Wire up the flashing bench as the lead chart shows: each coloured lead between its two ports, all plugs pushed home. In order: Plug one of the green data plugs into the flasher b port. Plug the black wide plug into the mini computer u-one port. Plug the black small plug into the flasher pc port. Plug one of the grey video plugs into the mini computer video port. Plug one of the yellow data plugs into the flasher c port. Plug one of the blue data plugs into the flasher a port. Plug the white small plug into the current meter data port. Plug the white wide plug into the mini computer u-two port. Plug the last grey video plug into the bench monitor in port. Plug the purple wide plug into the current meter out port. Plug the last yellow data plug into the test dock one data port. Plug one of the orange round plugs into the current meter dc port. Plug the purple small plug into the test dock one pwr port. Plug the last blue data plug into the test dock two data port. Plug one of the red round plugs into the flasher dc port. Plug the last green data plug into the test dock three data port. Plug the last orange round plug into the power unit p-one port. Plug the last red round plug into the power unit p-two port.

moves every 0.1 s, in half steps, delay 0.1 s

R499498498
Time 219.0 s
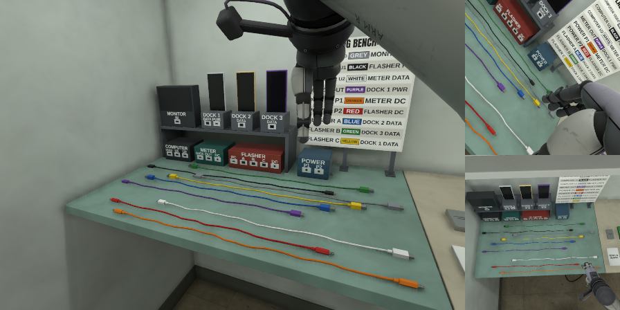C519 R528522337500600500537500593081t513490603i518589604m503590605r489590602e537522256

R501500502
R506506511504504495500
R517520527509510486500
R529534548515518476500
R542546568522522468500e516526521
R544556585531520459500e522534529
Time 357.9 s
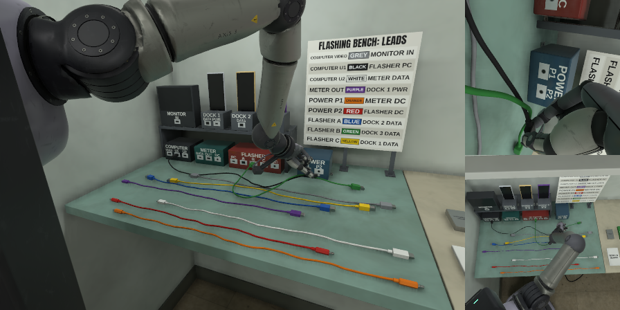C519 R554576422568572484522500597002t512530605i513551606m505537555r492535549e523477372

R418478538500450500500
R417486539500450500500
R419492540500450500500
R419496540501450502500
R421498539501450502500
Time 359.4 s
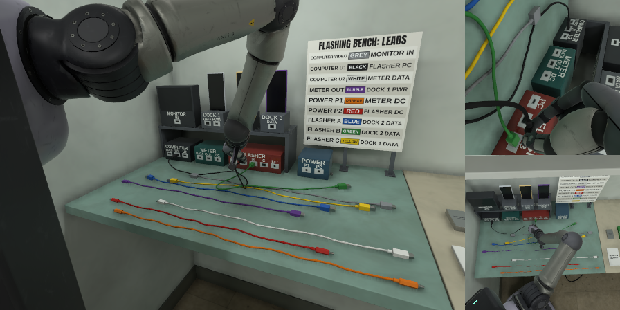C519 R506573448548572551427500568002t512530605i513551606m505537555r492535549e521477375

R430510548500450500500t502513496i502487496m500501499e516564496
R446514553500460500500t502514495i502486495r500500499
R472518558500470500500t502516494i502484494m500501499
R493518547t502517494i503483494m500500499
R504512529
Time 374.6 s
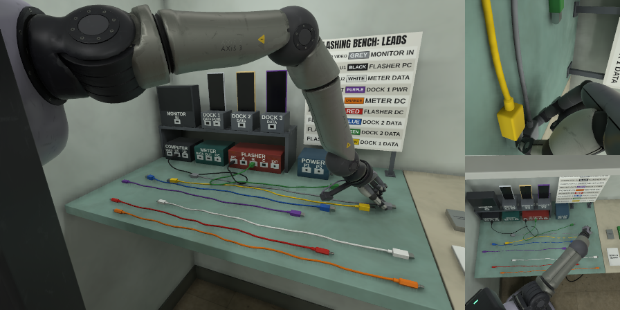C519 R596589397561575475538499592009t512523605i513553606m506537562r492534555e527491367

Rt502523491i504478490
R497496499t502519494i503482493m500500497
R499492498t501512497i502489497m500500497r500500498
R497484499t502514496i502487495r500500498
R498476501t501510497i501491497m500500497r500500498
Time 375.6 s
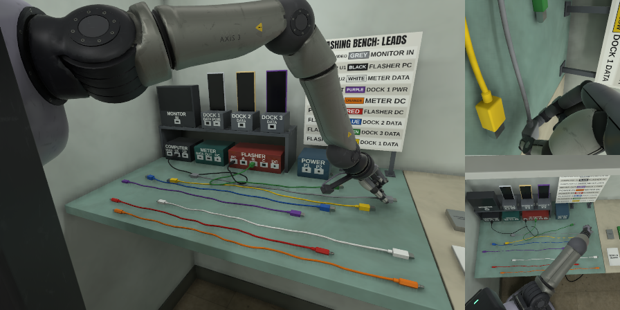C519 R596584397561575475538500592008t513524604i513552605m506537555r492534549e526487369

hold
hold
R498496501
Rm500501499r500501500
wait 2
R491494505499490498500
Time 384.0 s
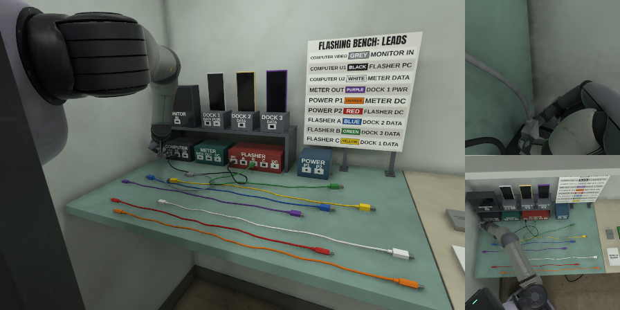C519 R431584501529576558409504541008t514524604i513552605m506538552r492537546e461499415

R505498509t499512496i502488496
Rt499514495i502486495
Rt499516495i503484494
Rt499518494i503482493
Rt499520493i504480492
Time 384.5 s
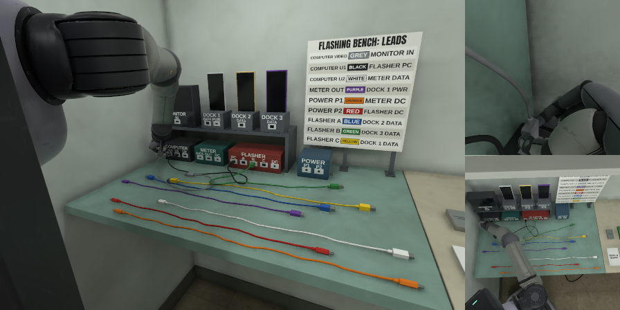C519 R431584501529576557409504541008t515525604i513552605m506538552r492537546e461501415

Rt499521492i504479491
Rt500526489i504475488r500499501
R503500505t503537479i502465477m500500501
R508500507t504538478i508463476
R512500510t504539477i509462475
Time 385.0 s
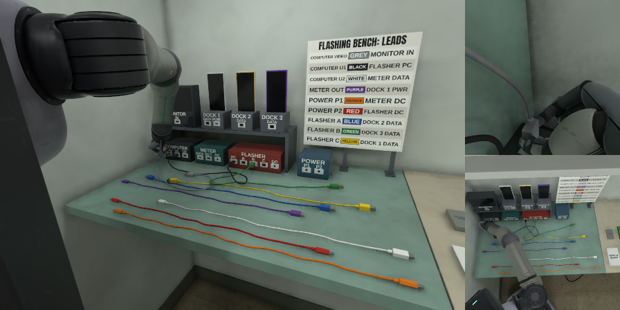C519 R431584501529576557409504541006t514526604i513551605m506538553r492536547e461501415

R513498511
R514498513
R515500515
R515500515t503537479i509460474m500500499
R517500516
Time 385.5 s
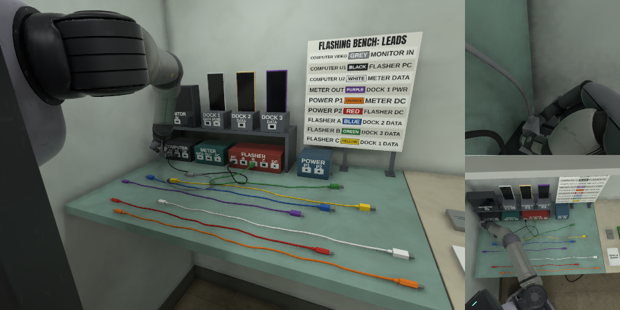C519 R432584502529577557409504541005t515528603i513553605m506538553r492536547e463502415

hold
Rt501535479i509459472
hold
Rt500533480i510457471
hold
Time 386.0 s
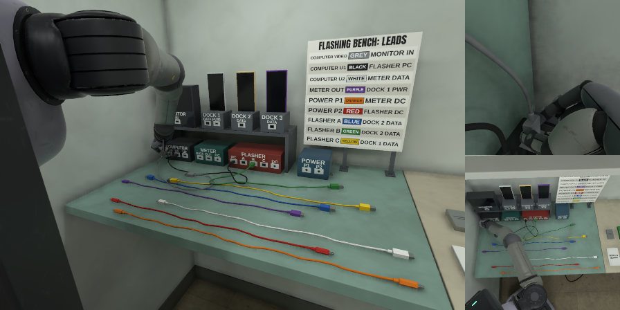C519 R433584503529577557409504541004t516530603i513555605m506538552r492536547e463504415

hold
R506500503t499529484i508461477
R502500499t498526487i507463480
R499498494t498524488i507465482
R497498490t498523489i506466483
Ri506468485
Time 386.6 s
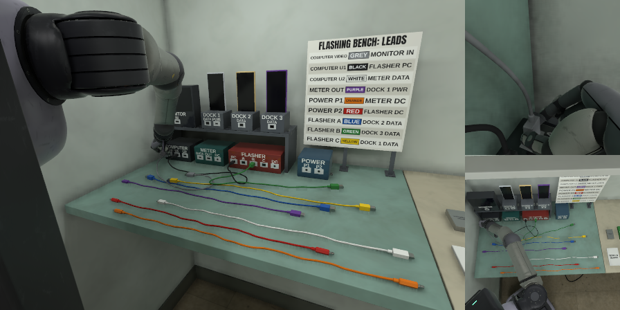C519 R432584502529576558409504541005t514529603i513554605m506538552r492536547e463502415

Rt500524489
Rt501524490i505470486
Ri506471486
Rt502524490
hold
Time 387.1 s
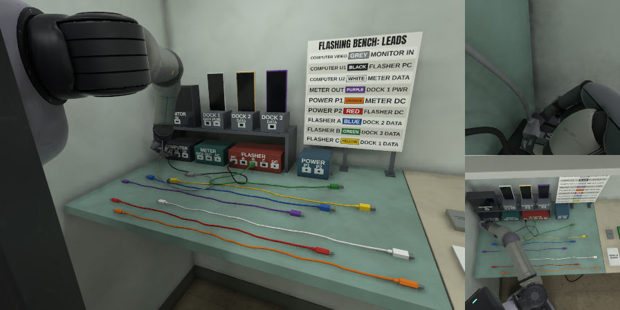C519 R432584502529576558409503541006t511527604i513553606m506538552r492536547e462501415

R501498497t504534482i508463477m500500501
R504498503t506537479i509460474
R505498506t506539477i509459472
R509498509
R509500509
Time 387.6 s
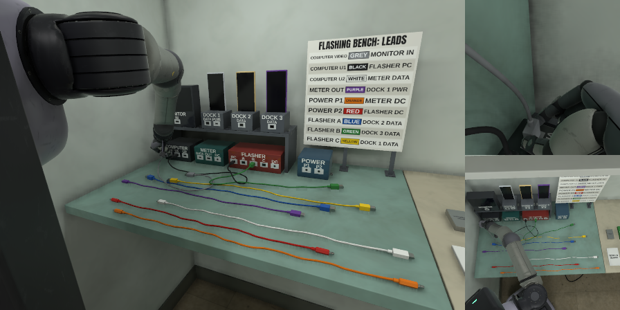C519 R432584502529576558409503541006t511527604i513552606m506538553r492536547e463501415

R509500509t505538478
R505500506
R500498500
R499498498
R499498498
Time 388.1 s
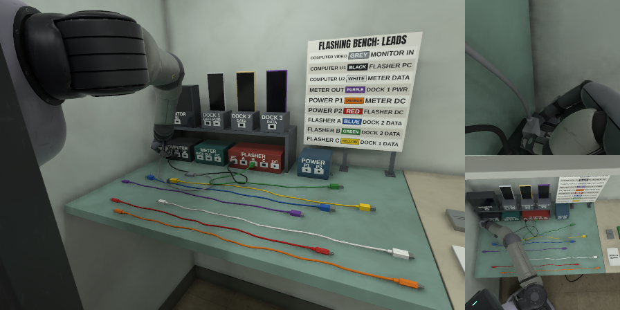C519 R432584502529576558409503541006t512527604i513553606m506538553r492536547e463503415

hold
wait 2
Rt504530486i506466482
Rt501511497i502487496
Rt500499500i500501500
Rt500498500i500502500
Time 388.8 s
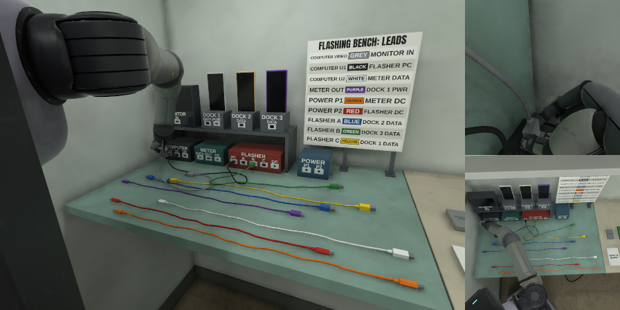C519 R432584502529576558409503541007t512526604i513553606m506538553r492536547e462501415

Rt500498500i500503500
Rt500497500i500504500
Rt500494500i499506499m500499504r500499504
Rm500500505
Ri500502499r500499505
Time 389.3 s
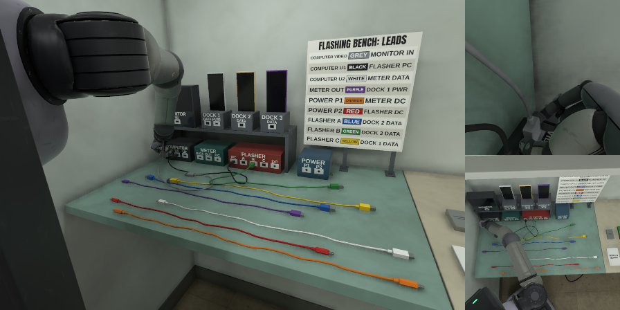C519 R433584502529576558409504541013t512522604i513558606m506538554r492536548e462502415

Rt501499500i500499500m499500505r500499505
hold
Rm500499504
Rm500499502r500500501
Rm500500501
Rm500500501
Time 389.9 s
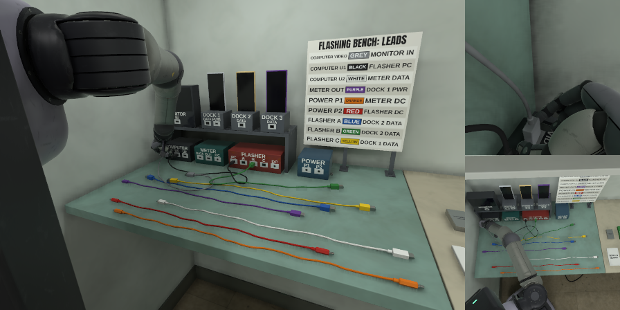C519 R433584502529576558409504541016t513519604i513560605m505537562r492534555e462502415

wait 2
R493476486
R488454472498502501500
R491440457491512505500
R502444447482524509500
R512460446476532515500
R520476451473536518500t500499500
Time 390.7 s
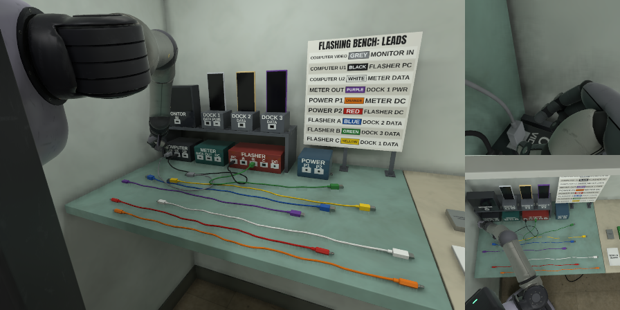C519 R431577497530579554411503545016t513519604i513560605m505537563r492534555e460489415

R522488455472538519500t500505500i500495499m500500499
R523492458473538521500t500501500i500499500m499500500
R522494459474538523500t501507499i501493499m500500499
R523494458475538525500t500498501i500502501m500500501
R522496457477538525500
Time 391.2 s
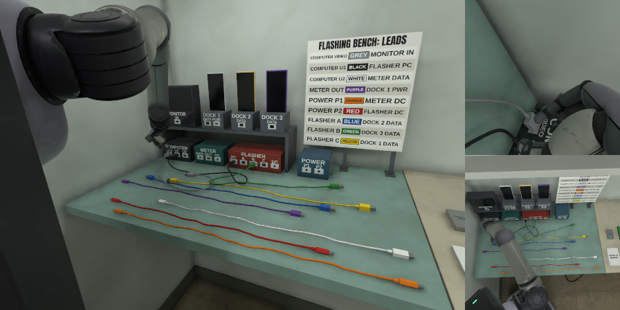C519 R436574487529591530425502566012t513522604i513557605m505536562r492534555e458478413

R524498456477538525500
R525498457480538526500t500499500
R525498457481538528500
R525496457482538530500
R524496456484538531500
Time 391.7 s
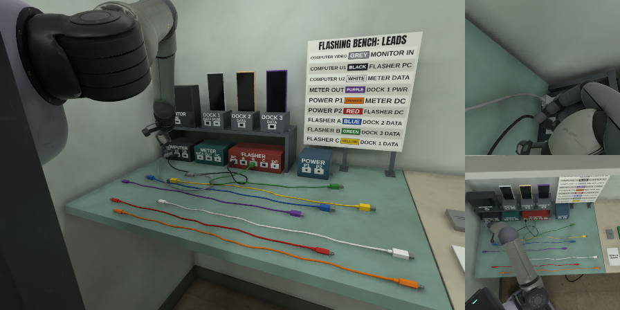C519 R440574478517598509444502583015t513520605i513559606m505537563r492534555e464473411

R526498455485538532500
R526498455488538533500
R526498455490536532500
R526498455491536534500
R525498453493536533500
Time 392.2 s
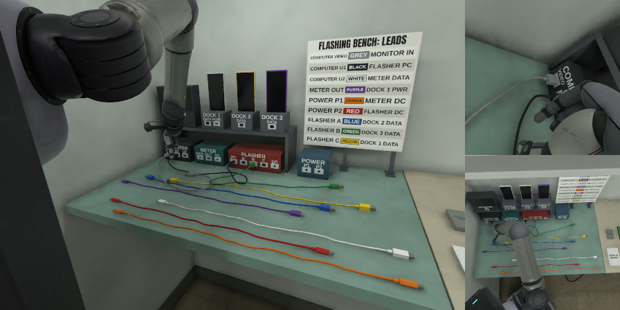C519 R445574470495600497468501595015t513520605i513559606m505537563r492534555e476471409

R525500453493538535500
R525500453495538534500
R525500453498538535500
R526500450500536534500
R524500451502536535500
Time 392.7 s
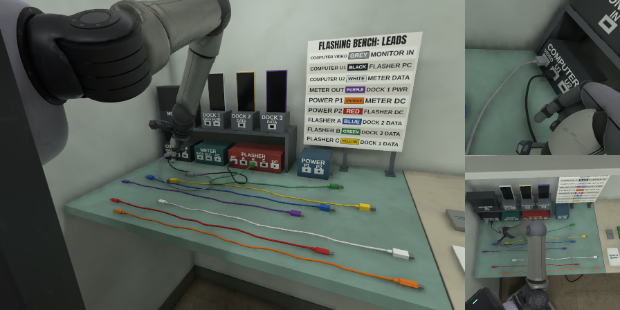C519 R450574461471596497493501600015t513520605i513559606m505537563r492534555e495474402

R526500450504536534500
R524502451505536536500
R524504451506536533500
R522508452508534532500
R518516461509528525500
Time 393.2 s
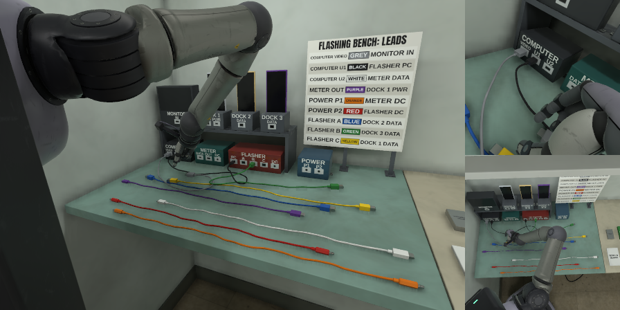C519 R455574451449586509518500598015t513520605i513559606m505537563r492534555e514485389

R515524472507522519500
R508522485
R503514492501506506500
hold
hold
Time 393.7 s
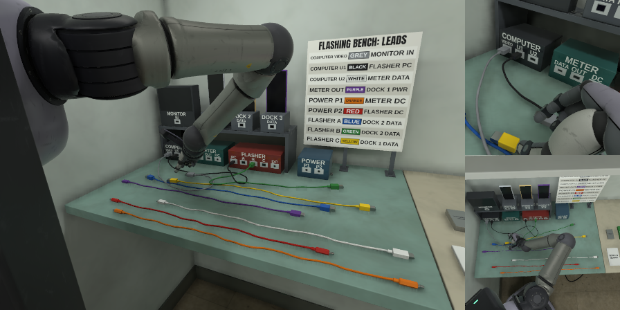C519 R458578447441578521532499595015t513520605i513559606m505537563r492534555e521495382

hold
hold
hold
R498500501
R496500502
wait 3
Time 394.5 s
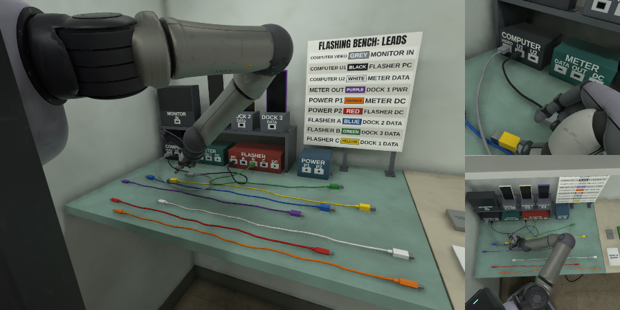C519 R458578447441578520532500595015t513520605i513559606m505537563r492534555e521495382

hold
R511512499500496500500t500503499i500495499m500500499
R521526498500492500500t501511498i501488497m500500498r500500499
R529544496500488500500t500504499i500495499m500500499r500500501
R529552496500488500500t501517495i502484494m500500499r500500499
R521552496t499498501i499503501m500500501r500500501
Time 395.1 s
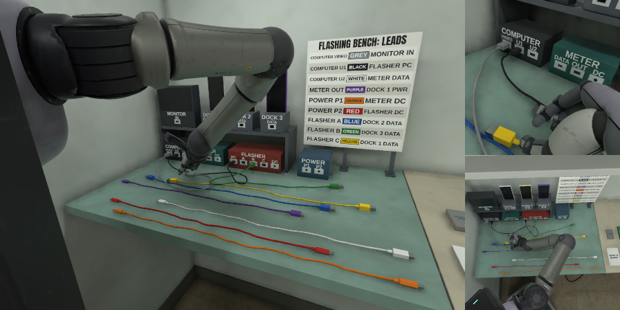C519 R460581447440578518529500596004t513527603i514551604m505536561r492534555e521497381

R510542497t500500501i500500501
R496526500t500494502i499506502
R486512503t500495501i500505501
R479502504t499494501i499506501
R476500506t499495501
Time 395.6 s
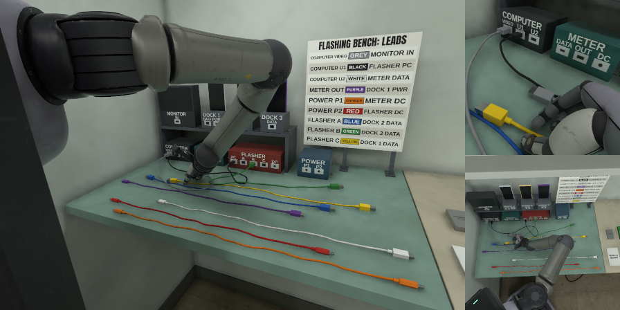C519 R462589446439578516526500597004t513527604i513551604m505537562r492534556e520502382

R476500506t499495501
R476502506
R474502507t499496500
R473502505i500501500
R473502505i500502500
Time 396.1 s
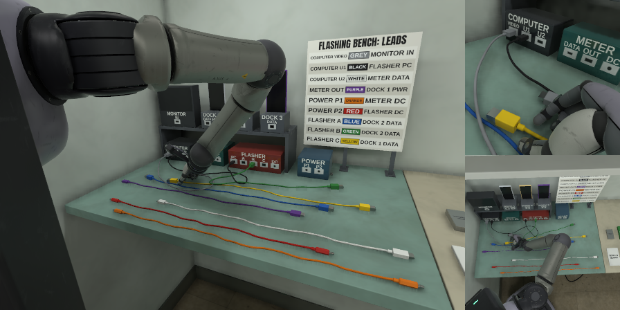C519 R458589447439578516526500597011t513523604i513555605m505537562r492534556e518501386

R473502505
R474502507e488504515
R474502507t500503500i500497500e488504515
Rt500509498i501490498m500500498r500500498e493506508
R489504501t501516496i502484495m500500497
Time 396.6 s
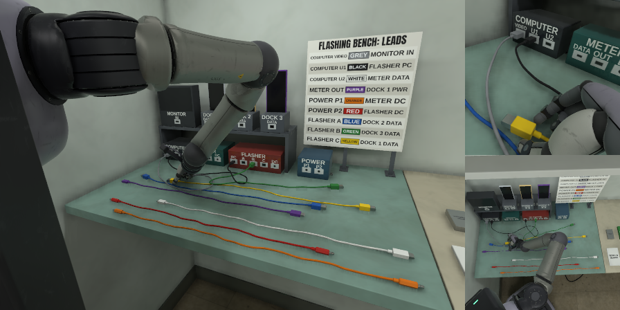C519 R453589449439578516526500597013t513521604i513556605m505537562r492534556e515502389

Rt501515496i502486495r500500497
Rt500507499i501495499m500500497
Rt499497501i500504501m500500497r500500498
Rt499496501r500500498
Ri499503501m499500500r500500499
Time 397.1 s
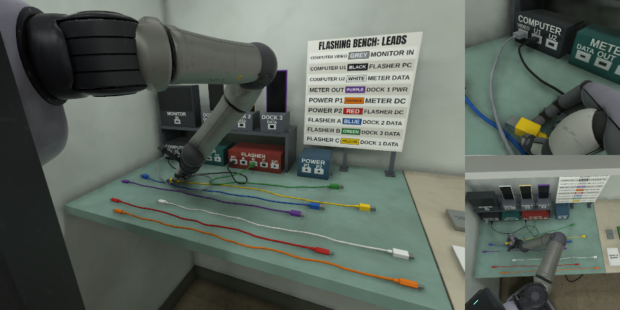C519 R452589449439578516526500597004t514527604i514551604m506537558r492534552e515502390

Rm500500502r500500501
Rt499502499i500497499m500500503r500500502
Rt500511497i501490497m500500501r500500501
Rt501519494i503483493m500500498r500501498
R497502499t501519493i503482493r500500498
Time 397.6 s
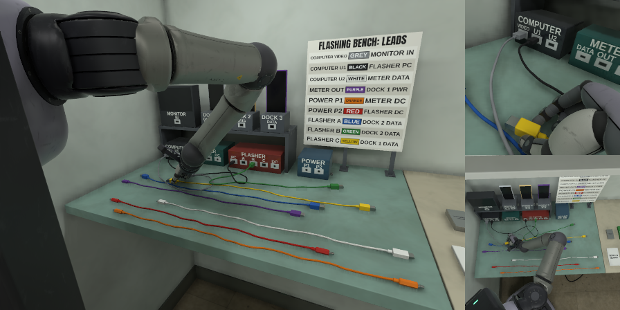C519 R452589449439578516526500597005t514526604i513551604m505537560r492534553e515502390

R497500499m500500497r500500498
R497494499t500517494m500500497r500500498
R498488501
R498480501t500513495i501485494m500500498r500500498
R497474499t500508498i500492497m500500498r500501498
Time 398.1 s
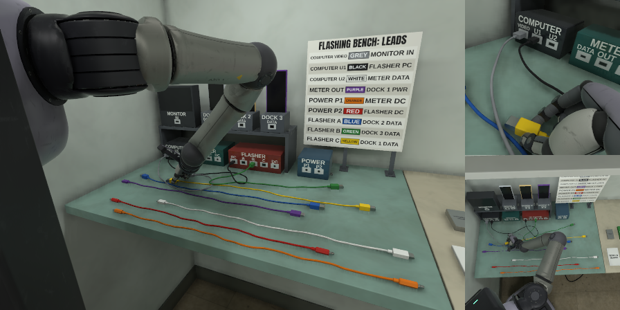C519 R452589449439578516526500597003t513528604i514550604m505537555r492534550e515502390

R497470499t501505499i501494498m500501498
R499472498i501494498
R499476498t501507498r500501499
R499482498t501509498i501493498
hold
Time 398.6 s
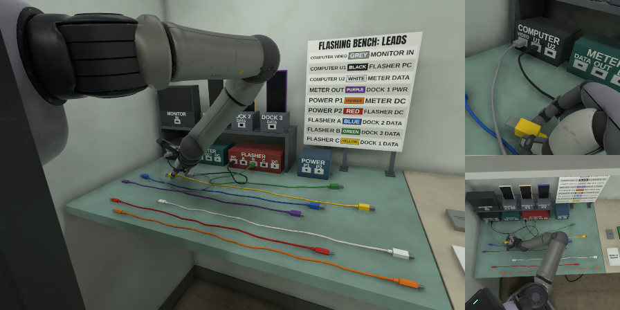C519 R452584449439578516526500597005t513527604i513550604m505538553r492536548e516499388

hold
hold
hold
R504496503500510500500
R507492505500520500500
R512488510500534500500
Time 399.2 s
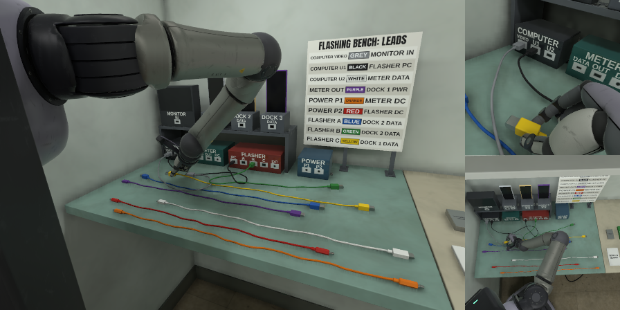C519 R452583449439578517526500596004t513528604i513551605m505538553r492536547e516498388

R514486513501542497500
R516486514501548497500
R518486513501550497500
R518486513500552500500
R518484513500552500500
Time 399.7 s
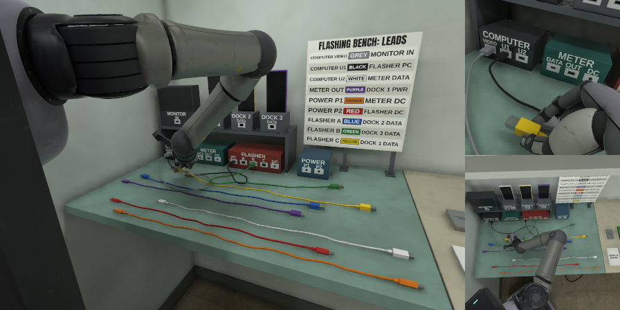C519 R455580452447578533552500586004t513528604i513551605m505538553r492536547e514496391

R517484516500552500500
R517484516500552500500
R516484517500552500500e475504529
R516484517500552500500e470506525
R516484517501552497500e471508526
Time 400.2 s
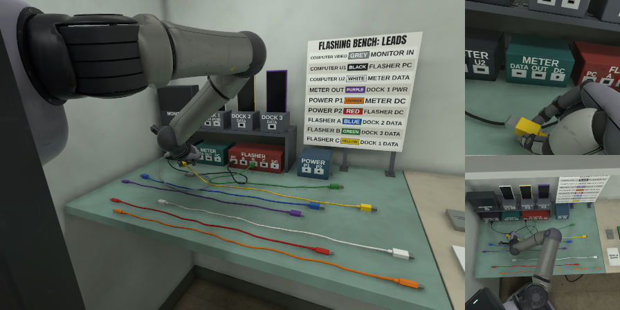C519 R460577456461578550579500562004t513528604i513551605m505538553r492536547e509496396

R516484517501552497500e467508528
R515484515501552497500e466502529
R516484517500552500500e465504527
R516484517500552500500
R516484517500552500500t502507498
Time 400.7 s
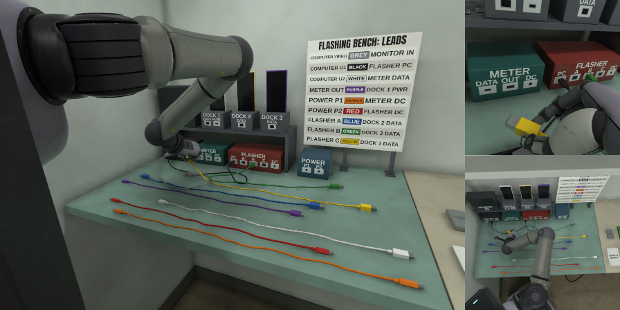C519 R464575460482578560595500530004t513528604i513551605m505538553r492536547e503497401

R517484516500552500500
R521484514500552500500
R537488506500550500500
R557492493500548500500
R586500471500540500500
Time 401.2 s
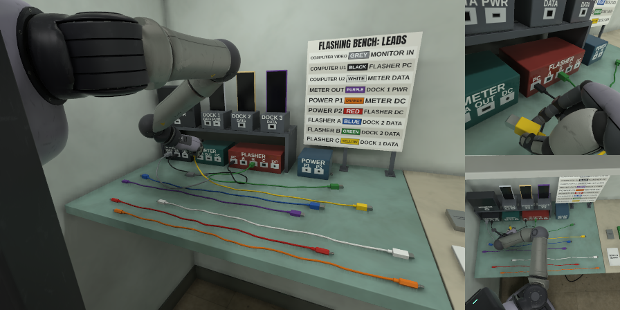C519 R469572463504578563600500494004t514528604i514551605m505538553r492536547e497498405

R611504453502532499500
R625506441501526497500
R629506437499522498500
R629508435500522500500e581502422
R629512435500522500500
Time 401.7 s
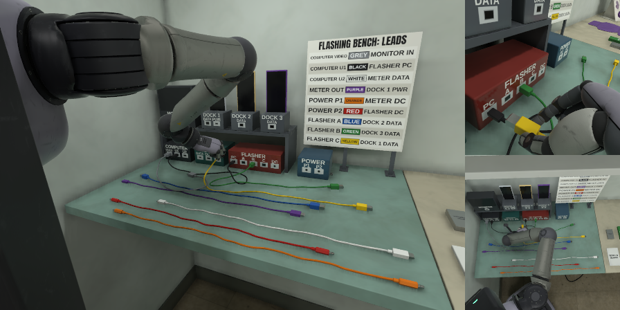C519 R491573456518578560596500471004t515527604i514551605m505538553r492536547e507498398

R625524441500520500500
R616536455499518498500
R594540485499514498500t499508497
R566536510
R538524521
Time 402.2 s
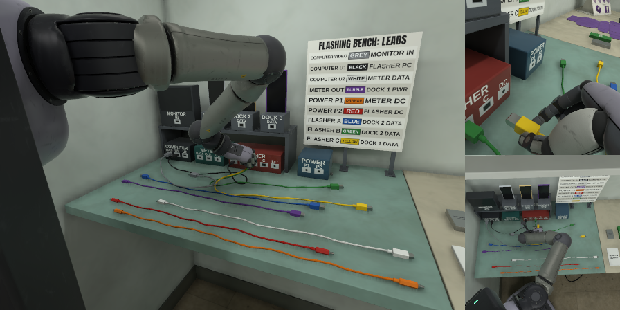C519 R516578446526578557591500459004t515528604i513551605m505538553r492536547e518500385

Rt499510497i501490497
Rt500508498i501492498
hold
hold
hold
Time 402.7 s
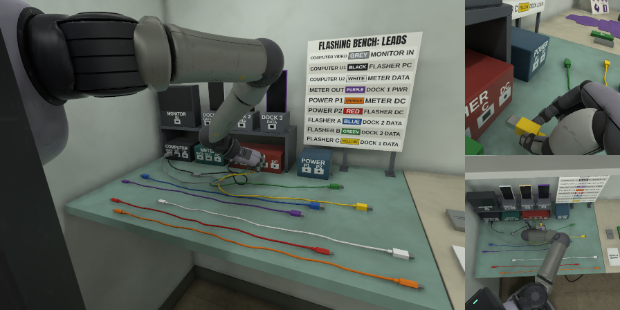C519 R521581448527578557590499457004t515528604i513551605m505538553r492536547e517501386

hold
R502506508500496496500
R507514517498492492500
R512516528497490490500
R515510533
R511504526
